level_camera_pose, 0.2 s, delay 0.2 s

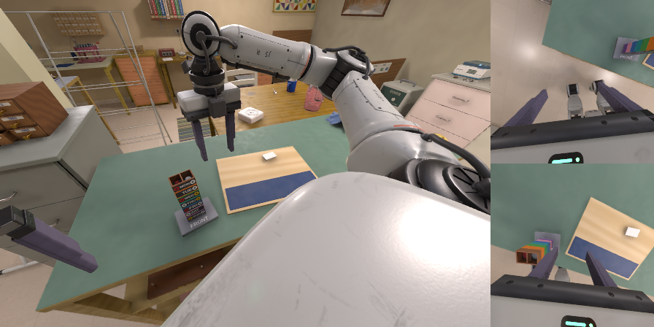R -77 289 361, -1 100 0, 86 0 52, 70. L -280 272 24, 0 100 0, 66 0 75, 128. Base. Head -48 43. Camera 497, 0 68 73, 100 0 0
R481572340499600500586500552070 L430568256500600500566500575128 B500500500 E500500

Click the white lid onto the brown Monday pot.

R497585358500600501587500549070
